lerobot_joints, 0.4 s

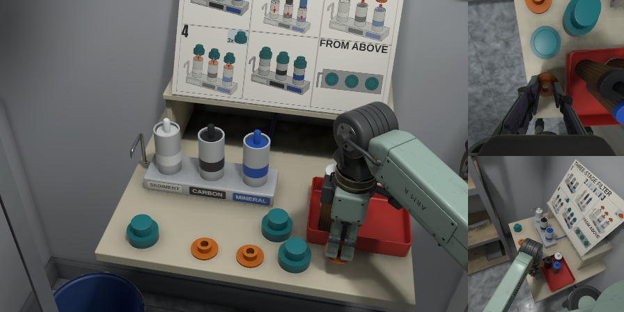R joints -108 101 65 141 63 96 135, 451 152 71, 0 0 -100, 13 -99 0, 25. Torso joints 557. Base. Camera 398 799 791, 28 -71 -65, -93 -38 1
{"j1.pos": -108.0, "j2.pos": 101.3, "j3.pos": 64.5, "j4.pos": 141.2, "j5.pos": 63.1, "j6.pos": 96.3, "j7.pos": 135.1, "grip.pos": 21, "t1.pos": 557.2, "forward.pos": 0.0, "left.pos": 0.0, "turn_left.pos": 0.0}

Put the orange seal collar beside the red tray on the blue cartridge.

{"j1.pos": -96.6, "j2.pos": 110.4, "j3.pos": 60.1, "j4.pos": 130.2, "j5.pos": 55.0, "j6.pos": 97.5, "j7.pos": 130.9, "grip.pos": 19, "t1.pos": 558.4, "forward.pos": -0.2, "left.pos": 0.0, "turn_left.pos": 0.0}
